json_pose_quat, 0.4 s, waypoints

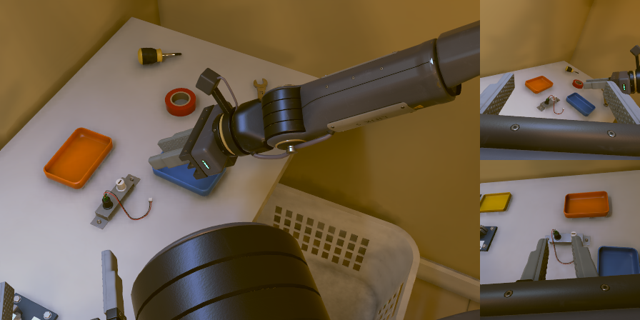R 519 278 161, 43 72 -55, 82 -57 -11, 28. L 288 440 273, 99 -13 -7, -11 -97 22, 110. Camera -51 342 842, 59 -20 -78, -32 -95 0
{"right": {"position": [0.519, 0.278, 0.161], "rotation": [0.261, -0.790, -0.385, -0.398], "gripper": 0.028}, "left": {"position": [0.288, 0.440, 0.273], "rotation": [0.120, 0.731, 0.035, 0.671], "gripper": 0.110}}

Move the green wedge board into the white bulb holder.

{"right": {"position": [0.516, 0.343, 0.106], "rotation": [0.157, -0.840, -0.351, -0.383]}, "left": {"rotation": [0.120, 0.731, 0.034, 0.671]}}
